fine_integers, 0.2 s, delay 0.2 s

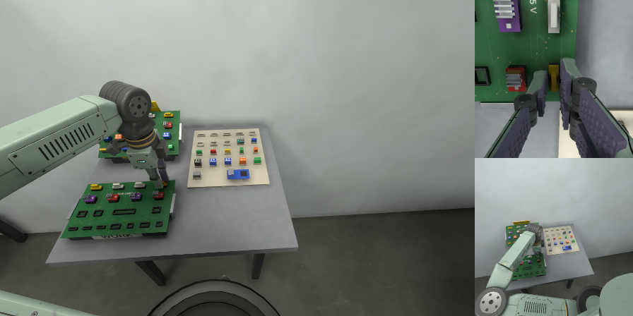R 644 90 60, 0 0 -100, 98 -21 0, 12. Base. Camera 234 -21 529, 67 -18 -72, -26 -96 0
64411,9039,5968,-24392,-19772,-46,1202,0,0,0

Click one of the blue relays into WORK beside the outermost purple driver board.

64657,8392,7871,-24393,-19769,-25,1200,-9,17,0
